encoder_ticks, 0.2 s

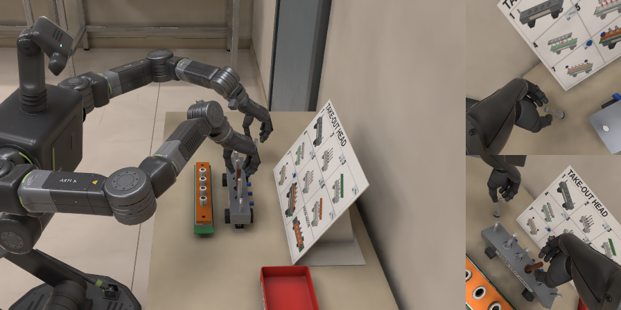R joints 105 8 -82 80 -111 73 -134, 573 94 959, 0 0 -100, 88 48 0, 24, tips 15 27 124, 21 66 126, 4 66 125, -12 67 122, -27 69 109. L joints 98 58 -81 96 62 -75 51, 600 328 916, 0 0 -100, -98 -20 0, 24, tips 15 -27 124, 21 -66 125, 4 -66 125, -13 -67 122, -28 -69 109. Torso joints 191. Base. Camera 689 -1034 1773, -10 82 -56, 99 14 3
3244,2140,1113,2958,782,2878,521,24,15,27,124,21,66,126,4,66,125,-12,67,122,-27,69,109,3166,2704,1131,3138,2758,1196,2632,24,15,-27,124,21,-66,125,4,-66,125,-13,-67,122,-28,-69,109,191,0,0,2048

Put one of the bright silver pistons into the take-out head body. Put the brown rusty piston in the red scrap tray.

3236,2142,1108,2961,774,2871,526,19,15,28,124,21,65,126,4,65,125,-12,66,122,-27,69,109,3155,2705,1128,3139,2749,1206,2636,23,15,-28,125,21,-66,126,4,-66,126,-13,-66,122,-28,-69,109,191,0,0,2048
